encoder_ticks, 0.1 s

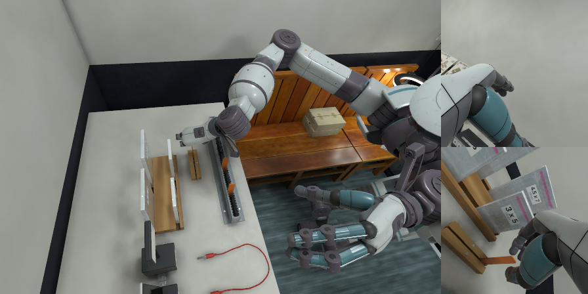R joints 139 39 -100 103 50 -87 47, 849 -190 123, 8 -54 -84, 99 15 0, 23, tips 21 36 153, 30 81 154, 6 79 154. L joints 10 116 58 143 38 -85 149, 648 241 461, 89 -29 -36, -43 -81 -41, 119, tips 21 14 152, 30 -130 154, 6 -130 154. Torso joints 269. Base. Camera 831 381 848, -10 -59 -80, -100 6 8
3628,2487,905,3223,2621,1053,2580,23,21,36,153,30,81,154,6,79,154,2162,3364,2705,3679,2484,1079,3748,119,21,14,152,30,-130,154,6,-130,154,269,0,0,2048

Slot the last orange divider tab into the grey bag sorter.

3625,2486,886,3226,2612,1065,2596,17,21,38,153,30,77,154,6,74,154,2164,3364,2707,3678,2486,1078,3746,119,21,13,152,30,-130,154,6,-130,154,267,0,0,2048
